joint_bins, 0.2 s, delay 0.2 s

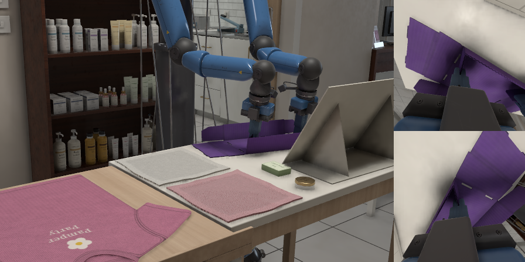R joints -20 16 74 5 -99 80, 469 -52 829, -17 3 -98, -85 -50 13, 2. L joints -11 16 75 0 -101 21, 485 137 830, -17 3 -98, 16 -98 -6, 2. Torso joints 760. Base. Camera 1690 -1089 1272, -80 53 -26, 55 84 2

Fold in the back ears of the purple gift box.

129 126 132 129 128 117 8 132 128 129 127 127 96 8 128 128 128 128
